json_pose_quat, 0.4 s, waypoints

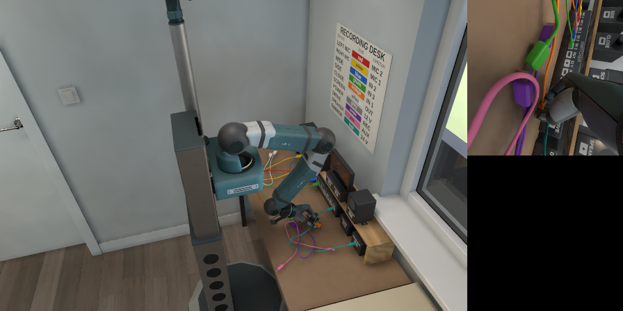R 383 -26 13, 57 -55 -61, 69 72 0, 6, tips 15 31 124, 15 60 126, 7 44 64. Base. Camera -81 -1004 1219, 11 79 -60, 98 -20 -9
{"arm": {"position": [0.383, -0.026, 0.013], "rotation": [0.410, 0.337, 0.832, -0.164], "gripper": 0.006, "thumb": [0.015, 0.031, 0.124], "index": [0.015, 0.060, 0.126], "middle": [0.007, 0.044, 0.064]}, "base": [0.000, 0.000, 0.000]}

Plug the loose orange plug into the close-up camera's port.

{"arm": {"position": [0.353, 0.021, 0.018], "rotation": [0.419, 0.271, 0.857, -0.132], "gripper": 0.000, "thumb": [0.017, 0.051, 0.118], "index": [0.018, 0.041, 0.118], "middle": [0.007, 0.044, 0.063]}}
